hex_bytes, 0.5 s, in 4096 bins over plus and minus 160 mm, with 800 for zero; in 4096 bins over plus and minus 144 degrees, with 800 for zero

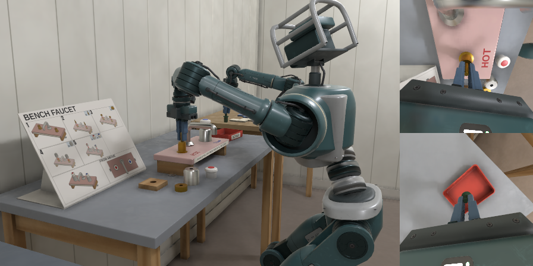R 136 291 1953, -14 96 22, 87 1 49, 9. L -67 308 1403, 0 100 0, 78 0 -62, 9. Base. Camera 434, 0 20 98, 100 0 0

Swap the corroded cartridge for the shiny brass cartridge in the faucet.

800800800800800800FEE7FF80179A800800800ACA800800800
